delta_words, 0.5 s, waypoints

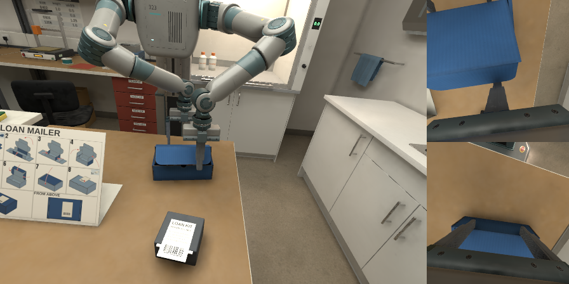R -93 527 831, 2 99 -13, 99 0 13, 128. L -8 496 624, 1 99 -10, 99 0 12, 0. Base. Camera 1388, 5 52 85, 100 -9 0

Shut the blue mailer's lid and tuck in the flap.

R near 3 tipnear 1 cw 1 open 1 L left 4 down 20 away 39 tipaway 6 tipleft 1 B500500500
